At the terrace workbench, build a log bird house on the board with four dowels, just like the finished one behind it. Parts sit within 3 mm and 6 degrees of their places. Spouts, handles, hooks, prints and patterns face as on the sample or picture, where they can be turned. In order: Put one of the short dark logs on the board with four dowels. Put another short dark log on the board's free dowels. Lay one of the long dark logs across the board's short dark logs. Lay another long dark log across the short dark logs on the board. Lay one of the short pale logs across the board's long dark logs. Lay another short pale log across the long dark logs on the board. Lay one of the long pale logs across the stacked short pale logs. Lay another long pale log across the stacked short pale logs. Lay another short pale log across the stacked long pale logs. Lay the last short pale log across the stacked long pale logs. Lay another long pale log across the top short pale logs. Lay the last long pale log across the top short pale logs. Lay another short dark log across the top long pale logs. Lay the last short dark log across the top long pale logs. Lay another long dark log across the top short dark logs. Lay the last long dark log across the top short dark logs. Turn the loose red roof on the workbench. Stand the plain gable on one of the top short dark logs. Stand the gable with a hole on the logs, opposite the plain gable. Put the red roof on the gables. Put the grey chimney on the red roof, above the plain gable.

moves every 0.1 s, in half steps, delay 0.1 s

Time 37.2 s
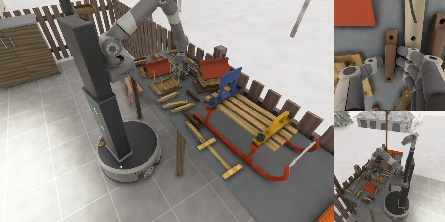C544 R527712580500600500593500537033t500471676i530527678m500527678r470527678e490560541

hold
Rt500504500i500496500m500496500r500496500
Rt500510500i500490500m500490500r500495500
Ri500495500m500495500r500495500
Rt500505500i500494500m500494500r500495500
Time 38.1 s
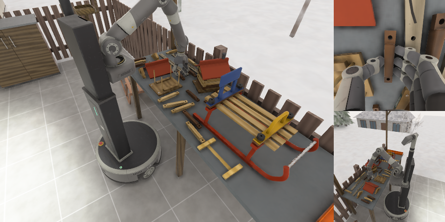C544 R527712580500600500593500537020t500477676i530520678m500520678r470521678e490560541

Rt500527488i500487495m500486495r500488496
Ri500486495r500487496
Rt500524489
hold
Ri500487495
R500498500
R500488500t500523490r500488496
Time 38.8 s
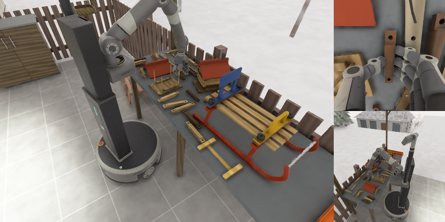C544 R527712580500600500593500537017t500480675i530520678m500520678r470521678e490560541

R500474500e493484489
R498452498e484470482
R499430496498498500500e471456476
R495412491
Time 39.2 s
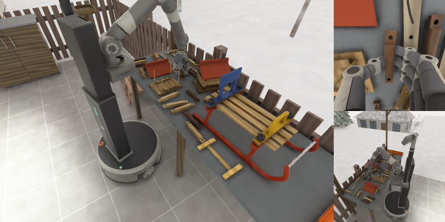C544 R527706580500600500593500537017t500480675i530520678m500520678r470521678e488556539

R490400482500498500500
R482398467500496498500
R476406454500492498500
R470420443500490500500
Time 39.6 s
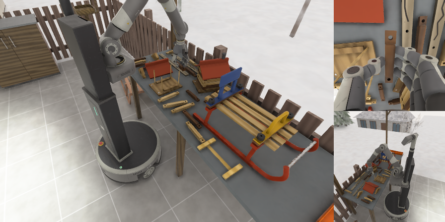C544 R524686576501600500592499540017t500480675i530520678m500520678r470521678e476542530

R465436434500490500500
R465458434500490498500
R470478443500490498500
R479492461
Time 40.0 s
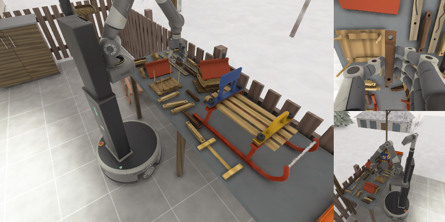C544 R517671562504600501588496547017t500480675i530520678m500520678r470521678e462530520

R487498476500496502500
R493502489
hold
hold
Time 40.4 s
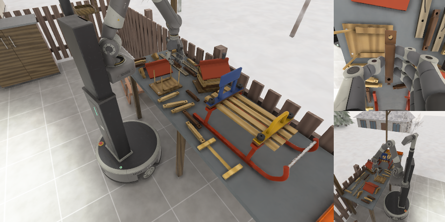C544 R514670556504600502587496550017t500480675i530520678m500520678r470521678e458528517

hold
R500508500
R500518500
R498530500502500500500
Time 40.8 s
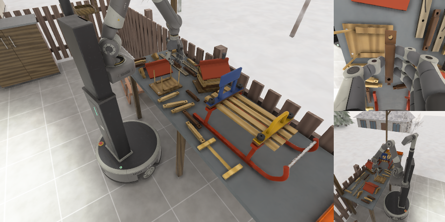C544 R514671556503600501587496550017t500480675i530520678m500520678r470521678e458528517

R498538500
R500540498
R500542500
R500556500
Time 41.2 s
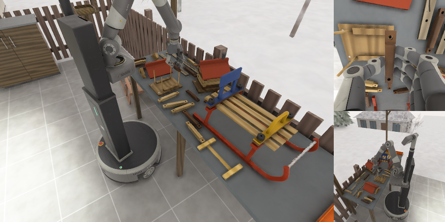C544 R514679556503600502587496550017t500480675i530520678m500520678r470521678e464531518

R500570500
R500582500
R500584500
R500574502
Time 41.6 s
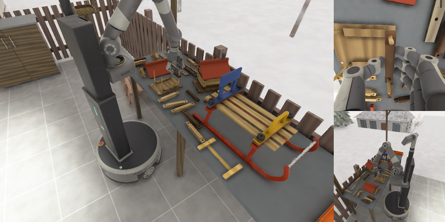C544 R514694556503600502587497550017t500480675i530520678m500520678r470521678e474539523

R502560502
R502540500
R502524500
hold
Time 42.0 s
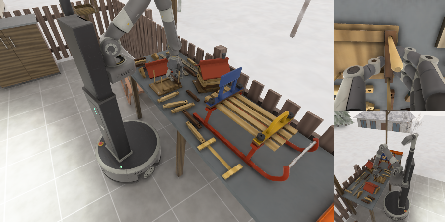C544 R514708556503600502587497550017t500480675i530520678m500520678r470521678e483547530

hold
Rt500517493i500491497m500490496r500491497
Rt500506498i500497499m500496499r500497499
Rt500499500i500501500m500501500r500501500
Rt500498500i500502500m500502500r500502500
R500502500t500497500i500503500m500504500r500504500
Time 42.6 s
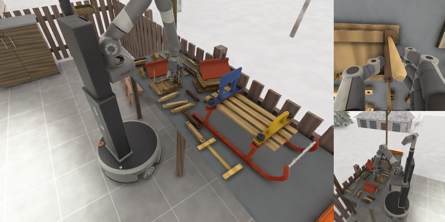C544 R514709556503600502587496550020t500478676i530521678m500521678r470522678e483548530

Rt500497500i500504500m500504500r500504500
Rt500495500i500504500m500504500
Ri500503500
Ri500502500
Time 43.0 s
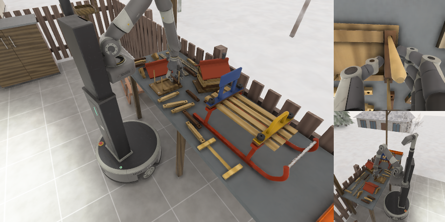C544 R514709556503600502587496550029t500474676i530525678m500525678r470526678e483548531

Rt500499500
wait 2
R500490500t500494500i500506500m500506500r500506500
R500476502
R498454502t500495500e480470469
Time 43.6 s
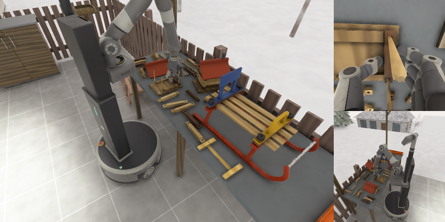C544 R514708556503600502587496550033t500471676i530527678m500527678r470527678e483548530

R498432502500502502500r500502500e465458461
R495412503500504502500e447448462
R491402509500506502500
R486400510500508502500
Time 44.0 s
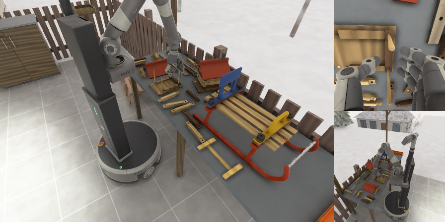C544 R514694557503600502587496549042t500466676i530532678m500532678r470532678e475539523

R482406516499510504500
R472428524497516506500
R463456535497522506500
R449482545497528508500
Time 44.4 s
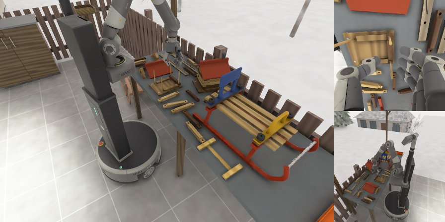C544 R509674560501600501591498541043t500466676i530532678m500532678r470532678e460529520

R440494550497534510500
R438498554499536508500
R438500554499536508500
R438502554499536510500
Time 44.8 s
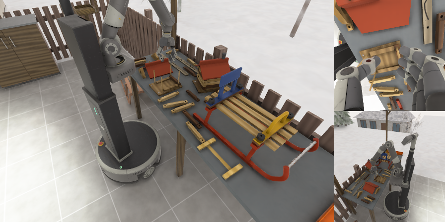C544 R497671571496600500598504517043t500466676i530532678m500532678r470532678e455527525

R438506554501536510500
R438510554503536508500
R436512554503536508500
R436514552503534508500
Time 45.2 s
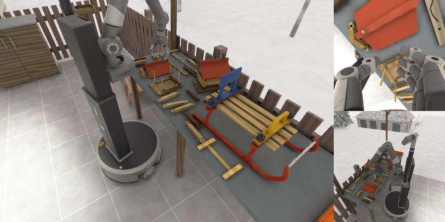C544 R483673583490599501599510489043t500466676i530532678m500532678r470532678e453528531

R438516552503534508500
R436514552503536508500e503508521
R436514554505536509500e501508520
R436514552505536509500e497506524
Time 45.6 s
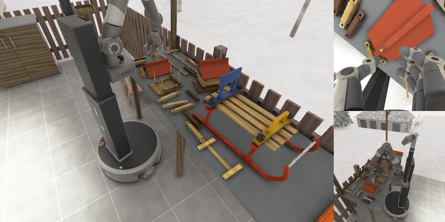C544 R468676595485599506592516463043t500466676i530532678m500532678r470532678e452529537

R436514552505536509500
R438516552505536507500
R438518552507536507500
R436526552507536507500
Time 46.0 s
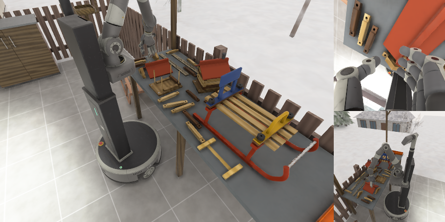C544 R454679607482597513577522440043t500466676i530532678m500532678r470532678e451531543

R436532550507536505500
R441534548507532505500
R448530541508528503500
R459526533506524503500
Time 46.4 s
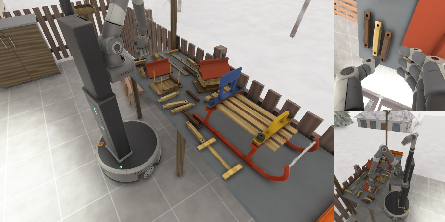C544 R440686618482596522557529423043t500466676i530532678m500532678r470532678e449534552

R468520526506518503500
R477512519504512501500
R486506510502508500500
hold
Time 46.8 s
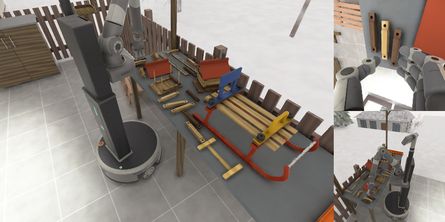C544 R433690624485595528545532417043t500466676i530532678m500532678r470532678e446537559

R500502500
hold
R500500500
R500500500t500504500i500496500m500495500r500495500
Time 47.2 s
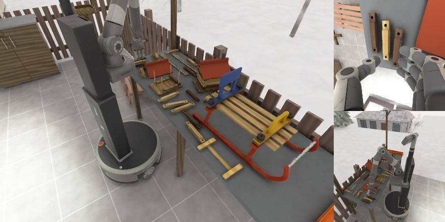C544 R432691625485595529544532416043t500466676i530532678m500532678r470532678e446538560

R500510500t500504499i500498499m500497499r500498499
R500524500t500512496i500493498m500493498r500493498
R498548500t500503500i500498500m500498500r500498500
R498566498t500510497i500494499m500494499r500494499
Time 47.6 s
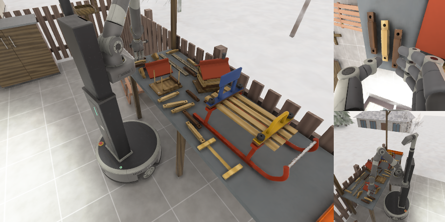C544 R432695625485595529544532416031t500473674i530527677m500527677r470527677e448539561

R500570498t500498502i500500501m500500501r500500501
R502564500t500504500i500498500m500497500r500498500
R500546500t500495502i500501501m500502501r500502501
R498528498
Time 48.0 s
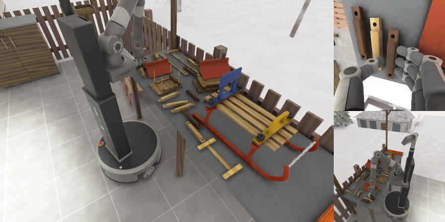C544 R432710625485595528544532416026t500475675i530525677m500525678r470525678e456551570

R500512498t500496501
Ri500501500
hold
hold
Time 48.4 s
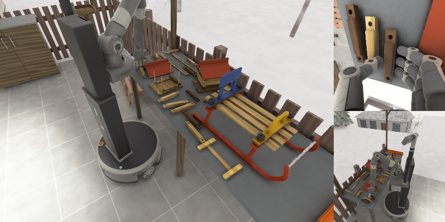C544 R432712625485595529544532416031t500472676i530526678m500526678r470526678e458554572

Rt500504500i500495500m500495500r500495500
Ri500490500
Rt500505500i500495500m500495500r500495500
Rt500504500i500495500m500495500r500495500
Rt500501500i500499500m500499500r500499500
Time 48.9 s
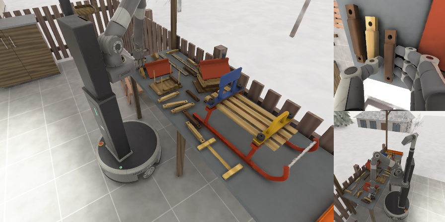C544 R432712625485595529544532416025t500474676i530521678m500522678r470522678e458554572

Rt500510496i500494498m500495498r500495498
Rt500520492i500489496m500490496r500490496
Rt500527487i500485494m500486494r500486494
Rt500525489i500485494
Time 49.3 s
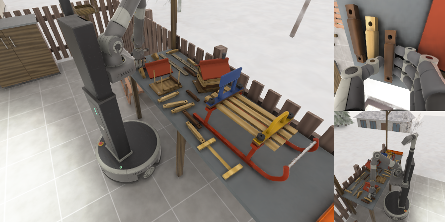C544 R432712625485595529544532416021t500476675i530520678m500520678r470521678e458554572

Ri500484494m500485495r500485495
hold
hold
R500490500m500485494
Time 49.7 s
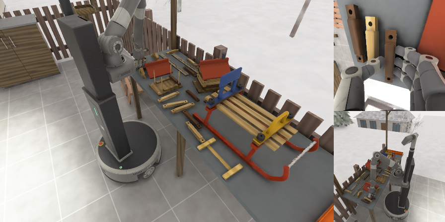C544 R432712625485595529544532416019t500479674i530520678m500520678r470521678e458554572

R500476500
R501456496500498500500
R506440489500494500500
R518432472500484500500
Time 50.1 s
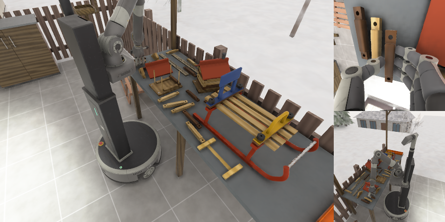C544 R432705624485595528545532417019t500479674i530520678m500520678r470521678e456550569

R527432453498476500500
R537436441496470499500
R539438435496464499500e510456413
R542438431496462497500e508460412
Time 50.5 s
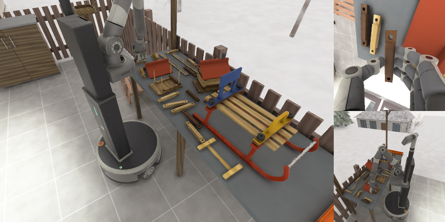C544 R438690613481595524560531427019t500479674i530520678m500520678r470521678e454538554

R542442429496462497500e500464417
R540454431496462499500t500522491i500483494r500485494e496472431
R540466431496462499500e494480441
R542472431496464497500
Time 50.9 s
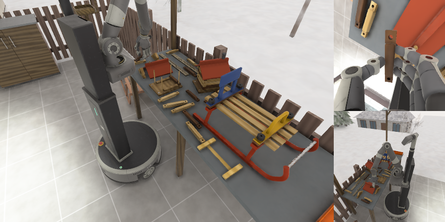C544 R447679598477596516579528446019t500479674i530520678m500520678r470521678e454529536

R542478429496464497500
R540480431498462498500
R540480431498462498500
R540480431496462497500
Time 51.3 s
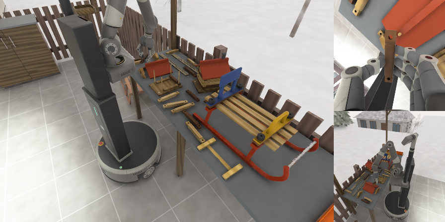C544 R456673583476597509592526470019t500479674i530520678m500520678r470521678e451526525

R540482431496462497500
R540486431499462496500
R540490431499464496500
R540494431498464498500
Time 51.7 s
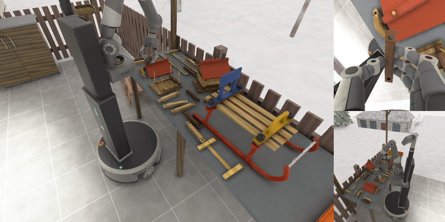C544 R465670567477597501597523497019t500479674i530520678m500520678r470521678e447523519

R540498431498462498500
R540500431499462496500
R538500431499464496500
R537500435499466496500t500521492i500483493m500484494r500484494e501498480
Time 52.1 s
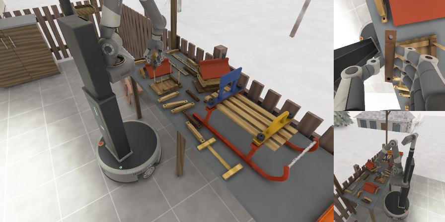C544 R474669552480598495595521525019t500479674i530520678m500520678r470521678e445522515

R534500442499470496500
R527502451500474498500
R519502462500480498500
R514502476498486498500
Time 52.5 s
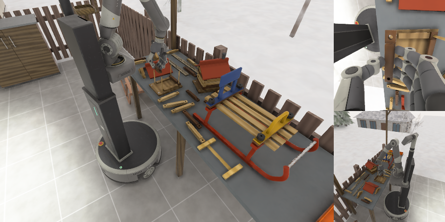C544 R480670539483598492587519545019t500478674i530520678m500520678r470521678e445522511

R508500485498492498500
R505500495
hold
hold
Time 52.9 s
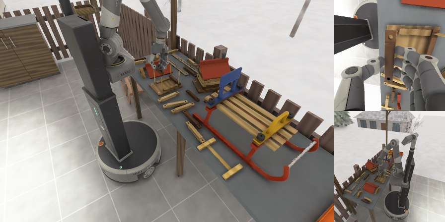C544 R482670537485598490585518549019t500478674i530519678m500520678r470520678e444522510

hold
R498508500502500498500
R498516500503500496500
R498528500503500496500
R500538500
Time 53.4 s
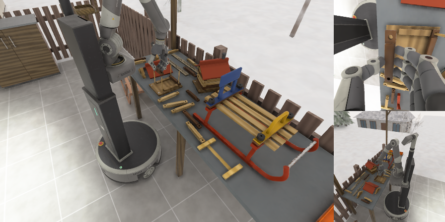C544 R482672537486599491585516549019t500478674i530519678m500520678r470520678e445522510

R500540500502500498500
R500542500
R498554500
R500568500
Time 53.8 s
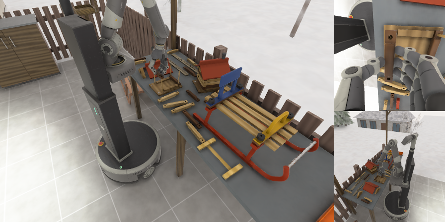C544 R482681537487599493585515550019t500478674i530519678m500520678r470520678e455526510

R502580500
R500586500
R498578500
R498562500
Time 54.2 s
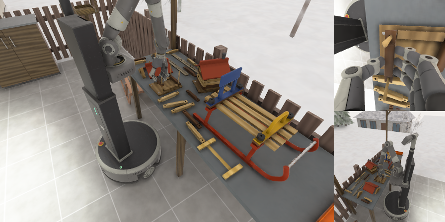C544 R482698537487599493585515550019t500478674i530519678m500520678r470520678e472536516

R498540498
R498522498
R498510498
R498502500
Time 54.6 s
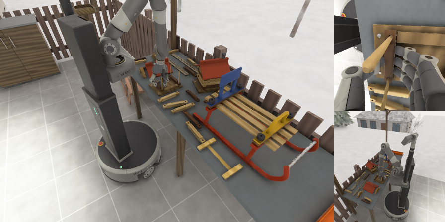C544 R482708536487599493585515550019t500478674i530519678m500520678r470520678e480543523

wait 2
Rt500511497i500491497m500492497r500492497
Rt500501500i500499500m500499500r500499500
Rt500499500i500502500m500502500r500502500
Rt500498500i500503500m500503500r500503500
Rt500497500i500503500m500503500r500503500
